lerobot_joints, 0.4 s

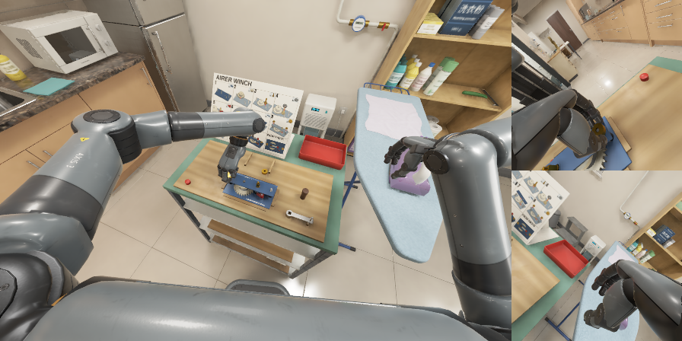R joints -1 42 14 138 36 -99 30, 462 -366 232, 0 1 -100, 99 -17 0, 38, tips 17 19 124, 26 74 125, 6 74 125, -13 40 67. L joints 76 39 -84 83 107 -104 -142, 514 139 75, 1 2 -100, 93 -37 1, 19, tips 16 -28 123, 25 -64 124, 6 -64 124, -14 -43 56. Torso joints 727. Camera 126 6 614, 61 5 -79, 8 -100 0
{"right_j1.pos": -1.0, "right_j2.pos": 41.5, "right_j3.pos": 13.7, "right_j4.pos": 138.4, "right_j5.pos": 36.4, "right_j6.pos": -99.4, "right_j7.pos": 29.6, "right_grip.pos": 40, "right_thumb_x.pos": 17.2, "right_thumb_y.pos": 19.4, "right_thumb_z.pos": 123.7, "right_index_x.pos": 26.0, "right_index_y.pos": 74.1, "right_index_z.pos": 125.1, "right_middle_x.pos": 5.6, "right_middle_y.pos": 73.9, "right_middle_z.pos": 124.8, "right_ring_x.pos": -13.1, "right_ring_y.pos": 40.3, "right_ring_z.pos": 66.8, "left_j1.pos": 75.7, "left_j2.pos": 38.9, "left_j3.pos": -83.6, "left_j4.pos": 83.0, "left_j5.pos": 106.6, "left_j6.pos": -104.4, "left_j7.pos": -142.3, "left_grip.pos": 20, "left_thumb_x.pos": 16.3, "left_thumb_y.pos": -28.0, "left_thumb_z.pos": 123.2, "left_index_x.pos": 25.0, "left_index_y.pos": -63.7, "left_index_z.pos": 124.5, "left_middle_x.pos": 5.6, "left_middle_y.pos": -63.9, "left_middle_z.pos": 124.2, "left_ring_x.pos": -13.6, "left_ring_y.pos": -43.2, "left_ring_z.pos": 56.4, "t1.pos": 726.8}

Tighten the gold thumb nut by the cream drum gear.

{"right_j1.pos": -1.1, "right_j2.pos": 41.5, "right_j3.pos": 13.8, "right_j4.pos": 138.4, "right_j5.pos": 36.4, "right_j6.pos": -99.4, "right_j7.pos": 29.6, "right_grip.pos": 40, "right_thumb_x.pos": 17.2, "right_thumb_y.pos": 19.3, "right_thumb_z.pos": 123.7, "right_index_x.pos": 25.8, "right_index_y.pos": 74.2, "right_index_z.pos": 125.1, "right_middle_x.pos": 5.6, "right_middle_y.pos": 73.9, "right_middle_z.pos": 124.7, "right_ring_x.pos": -13.2, "right_ring_y.pos": 40.6, "right_ring_z.pos": 66.8, "left_j1.pos": 75.4, "left_j2.pos": 39.3, "left_j3.pos": -82.8, "left_j4.pos": 82.3, "left_j5.pos": 107.6, "left_j6.pos": -104.2, "left_j7.pos": -141.2, "left_grip.pos": 24, "left_thumb_x.pos": 16.3, "left_thumb_y.pos": -25.6, "left_thumb_z.pos": 123.5, "left_index_x.pos": 25.1, "left_index_y.pos": -66.1, "left_index_z.pos": 124.3, "left_middle_x.pos": 5.6, "left_middle_y.pos": -66.6, "left_middle_z.pos": 124.2, "left_ring_x.pos": -13.5, "left_ring_y.pos": -43.3, "left_ring_z.pos": 56.4, "t1.pos": 726.9}
